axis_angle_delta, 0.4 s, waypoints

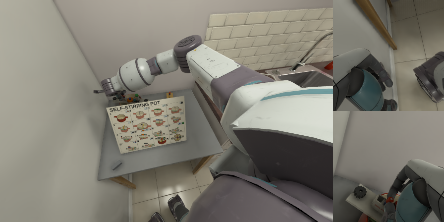R 813 -150 917, 10 -4 -99, 81 -58 11, 0, tips 24 43 133, 27 71 135, 8 56 78. L 76 221 560, -45 -1 -89, -89 0 45, 30, tips 21 -33 153, 30 -83 154, 6 -83 155. Base. Head -36 51. Camera 101 -45 1534, 51 -37 -78, -59 -81 0

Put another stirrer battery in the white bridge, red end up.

right position: 0.0 0.0 -0.2; rotation: -0.60 0.71 0.36 0.1; gripper: 0.4; thumb: 0.0 -0.3 0.0; index: 0.0 0.3 0.0; middle: 0.0 0.0 0.1
left position: 0.1 0.0 0.0; gripper: 3.0; thumb: 0.0 0.0 0.0; index: 0.0 -0.1 0.0; middle: 0.0 0.0 0.0
base: 0.0 0.0 0.0
